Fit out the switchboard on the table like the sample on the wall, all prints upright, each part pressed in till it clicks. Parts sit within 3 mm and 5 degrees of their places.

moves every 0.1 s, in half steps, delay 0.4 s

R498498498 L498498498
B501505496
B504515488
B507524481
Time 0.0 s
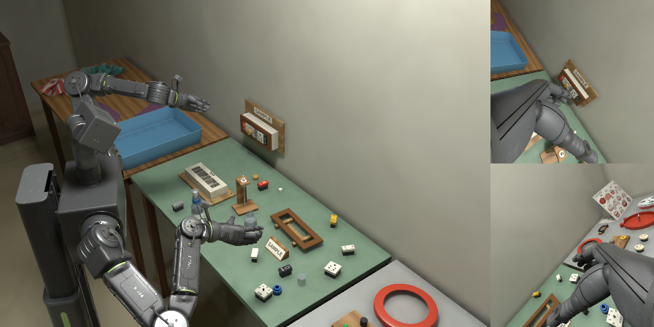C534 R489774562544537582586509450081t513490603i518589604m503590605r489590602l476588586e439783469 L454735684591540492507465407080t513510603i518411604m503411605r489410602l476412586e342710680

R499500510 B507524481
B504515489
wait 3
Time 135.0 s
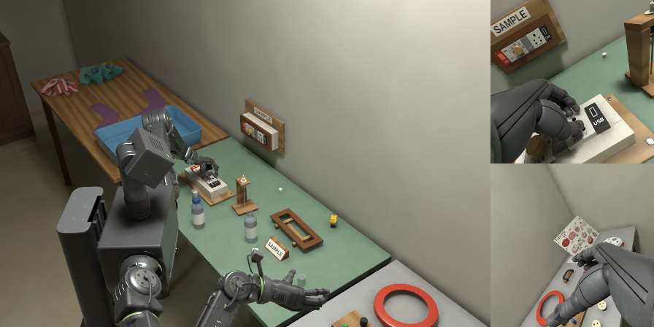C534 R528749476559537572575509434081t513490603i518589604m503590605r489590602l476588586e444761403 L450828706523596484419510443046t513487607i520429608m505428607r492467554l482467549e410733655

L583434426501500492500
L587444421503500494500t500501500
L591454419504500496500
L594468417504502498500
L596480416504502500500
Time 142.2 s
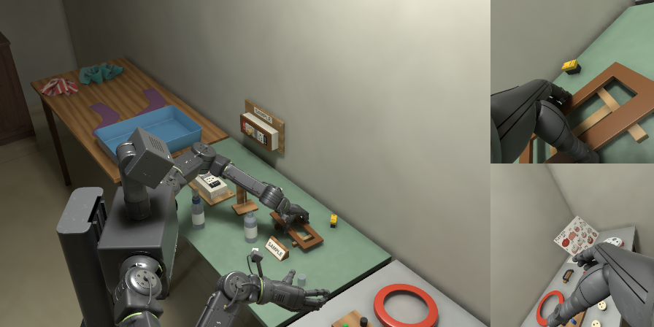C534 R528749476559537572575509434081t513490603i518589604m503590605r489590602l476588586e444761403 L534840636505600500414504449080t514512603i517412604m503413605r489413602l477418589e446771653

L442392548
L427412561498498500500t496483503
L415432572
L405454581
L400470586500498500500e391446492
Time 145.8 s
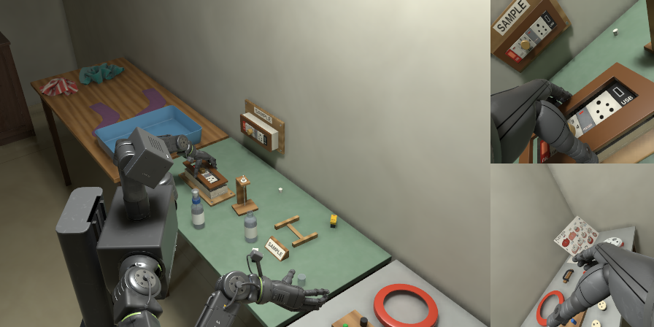C534 R527749476559537572575509434081t513490603i518589604m503590605r489590602l476588586e444761403 L443830717506600499418504442080t512512602i518412605m504414606r490413602l477418589e382761647

hold
hold
L496502500496502498500t498484503r500505501
L496506502491504495500
hold
hold
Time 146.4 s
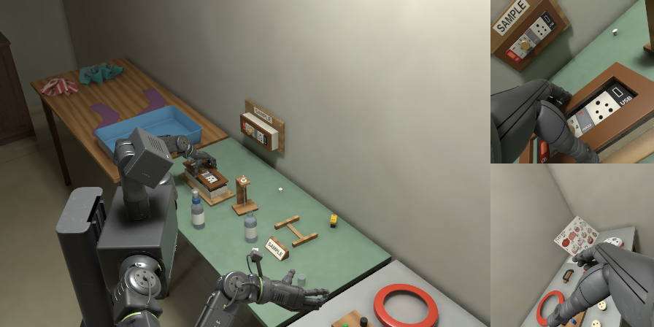C534 R527749476559537572575509434081t513490603i518589604m503590605r489590602l476588586e444761403 L443830716506600499418504442080t513512602i517412605m504414606r490414602l477418589e382761647

hold
Lt497485503
hold
hold
L498502498498500500500
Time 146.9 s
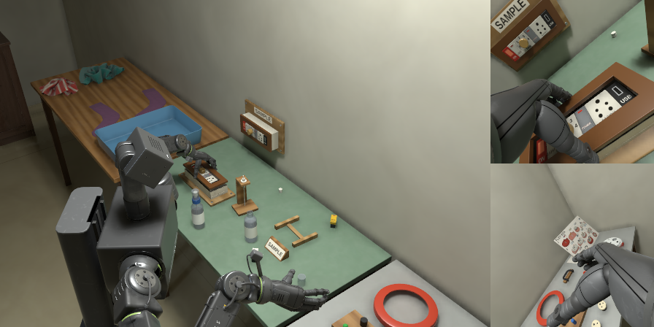C534 R527749476559537572575509434081t513490603i518589604m503590605r489590602l476588586e444761403 L442831717508599495417504444080t513512602i517412605m504414606r489414602l477418589e383764648

L498504496
L500508496
L500510498
L500508498
hold
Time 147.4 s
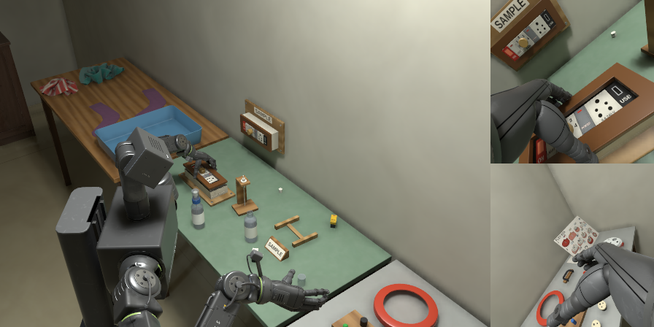C534 R527749476559537572575509434081t513490603i518589604m503590605r489590602l476588586e444761403 L442832716508599494418503444080t512513602i517413605m504414606r490414602l477418589e383764648

L498502498
hold
hold
L498502498t499480503i500510502m500507500r501506501
L498508498t499467503i500517503m500510500r501507501
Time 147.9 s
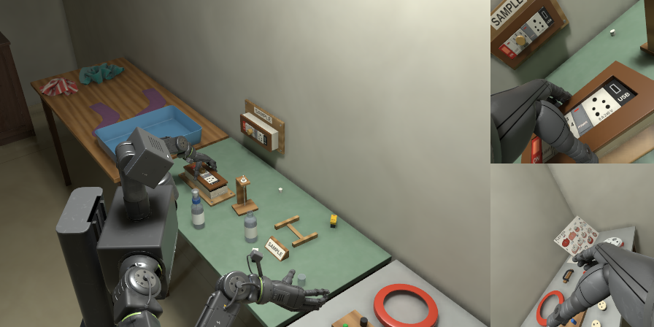C534 R527749476559537572575509434081t513490603i518589604m503590605r489590602l476588586e444761403 L443834716508599494418503443080t512513602i517413605m504414606r489414602l477418589e384765648

L498512498t499465502i500518503m500511500
L498512498t499465502m500512500r500508502
L498512498
L498518498
L498522500
L498526500
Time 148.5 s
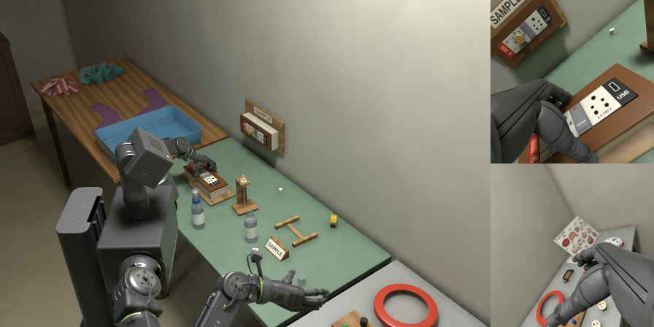C534 R527748476559537572575509434081t513490603i518589604m503590605r489590602l476588586e444761403 L443835716509599494418504444080t513512603i518413605m503414606r490414602l477418589e384766648

Lt501461502i500519504m500511501r500504501
hold
hold
hold
L498520500t500481504i500510503m500506501r500503501
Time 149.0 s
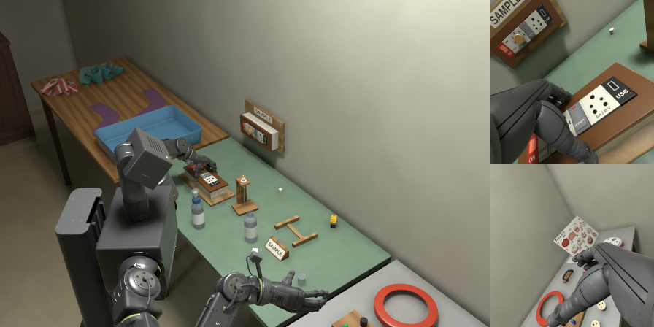C534 R527749475559537572575509434081t513490603i518589604m503590605r489590602l476588586e444761403 L443835716509599494418504443080t512512603i517412605m503414605r489413602l477418589e385767648

L498518500t500501500i500499500m500501500r500501500l500499500
L498516500m500499500r500499500
L498512500t500501500i500499500m500498500r500498500l500498499
L498502498i500499499m500498499r500497500l500498499
L498498498t500499500i500498499m500497499r500497499
L500496498t500505497i500493495m500492496r500492496l500493496
L500494498t504510494i500488492m500489494r500489493l499487491
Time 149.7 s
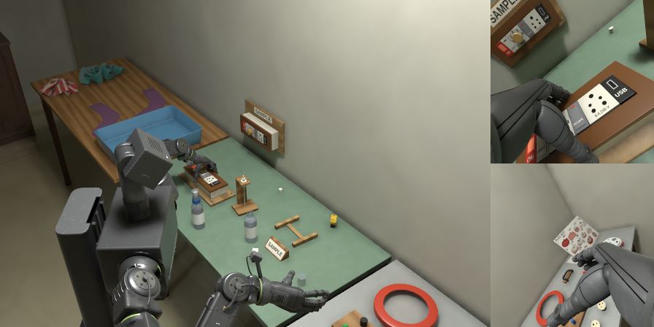C534 R527749475559537572575509434081t513490603i518589604m503590605r489590602l476588586e444761403 L443837716508599494418504444080t512515601i517409604m503412605r489412602l477418589e385767648

L500492498t500508495i500492495r500491495l500488492
L498492498t499502498i500497498l500495496
Ll500497497
L500496498t498499500
Lt500499500
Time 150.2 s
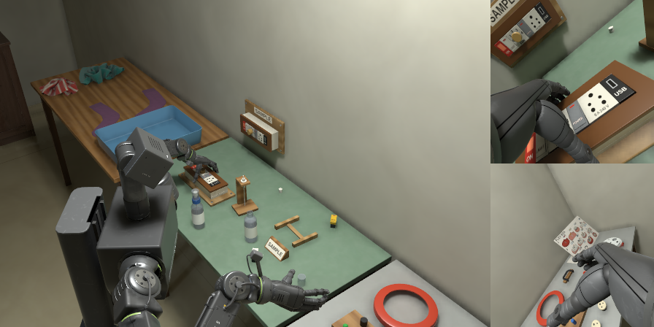C534 R527748476559537572575509434081t513490603i518589604m503590605r489590602l476588586e444761403 L442836716508599494417503444080t514522597i518400598m503402601r489401597l476407582e384767648

hold
hold
L496480498
L492460497
L475434494502502496500
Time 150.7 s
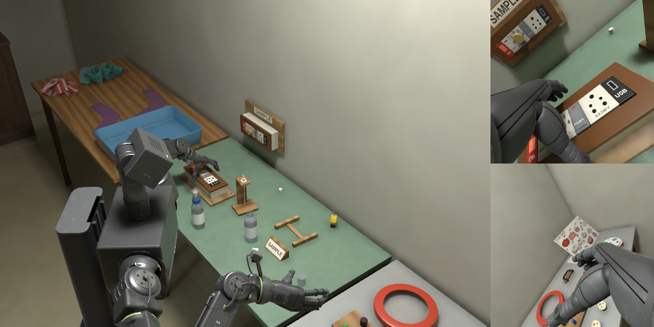C534 R527748476559537572575509434081t513490603i518589604m503590605r489590602l476588586e444761403 L442835716508599494418503444080t512522597i518399597m503399599r489399596l476403578e384766648

L459416494505500489500
L437406492506500481500
L423406489508500477500
L416414488508500475500
L417424490508500475500
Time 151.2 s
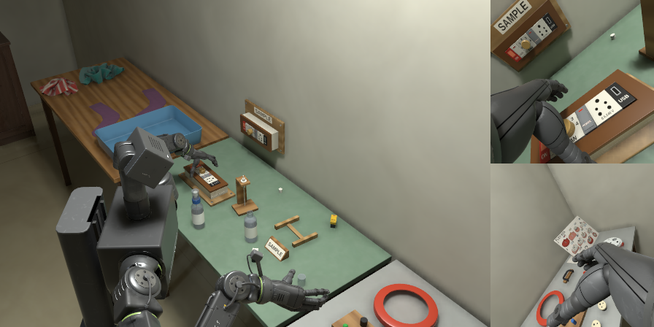C534 R527749476559537572575509434081t513490603i518589604m503590605r489590602l476588586e444761403 L440828716510599494417505444080t513521597i518399597m503399599r489399596l476402578e381763647

L427438491506500479500
L441452492504500484500
L457468494503500488500
L474478497503500492500
L486488497e493498493
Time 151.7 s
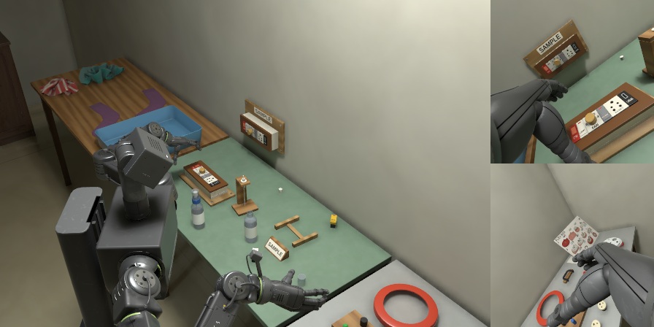C534 R527748476559537572575509434081t513490603i518589604m503590605r489590602l476588586e444761403 L424808714526596500420522444080t513521597i518399597m503399599r489399596l476402578e367763635

L494496499500500498500e498494500
L498500498
hold
hold
hold
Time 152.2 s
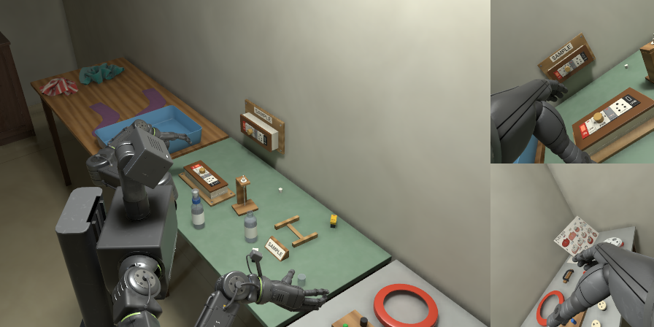C534 R527748476559537572575509434081t513490603i518589604m503590605r489590602l476588586e444761403 L417802713533594503422529445080t513521597i518399597m503399599r489399596l476402578e363765630

hold
hold
L502500500
hold
hold
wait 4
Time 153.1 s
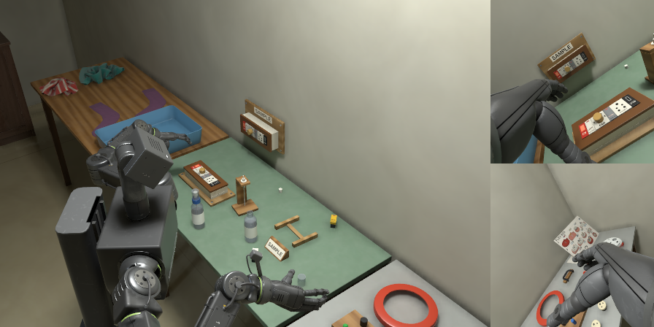C534 R527748476559537572575509434081t513490603i518589604m503590605r489590602l476588586e444761403 L417802713534594502422529445080t513521597i518399597m503399599r489399596l476402578e363764631

hold
hold
hold
hold
hold
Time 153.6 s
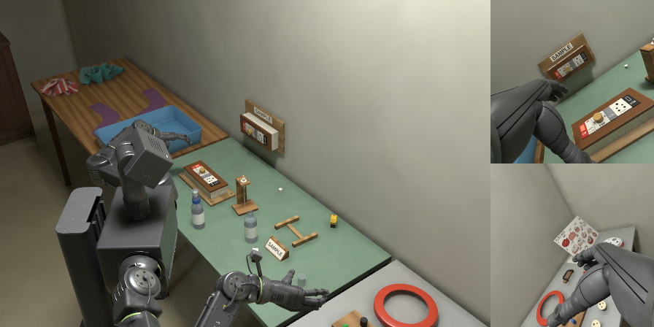C534 R527748476559537572575509434081t513490603i518589604m503590605r489590602l476588586e444761403 L417802713534594502422529445080t513521597i518399597m503399599r489399596l476402578e363764631

hold
hold
hold
hold
hold
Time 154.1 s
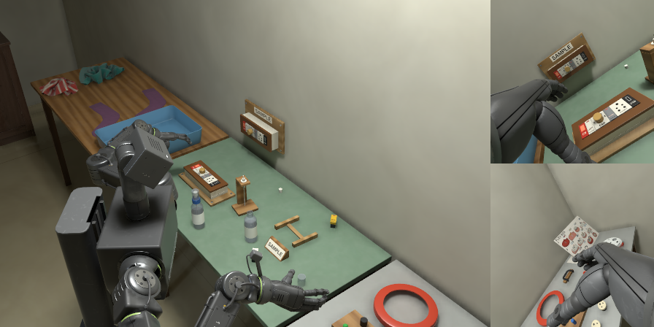C534 R527748476559537572575509434081t513490603i518589604m503590605r489590602l476588586e444761403 L417802713534594502422529445080t513521597i518399597m503399599r489399596l476402578e363764631

done
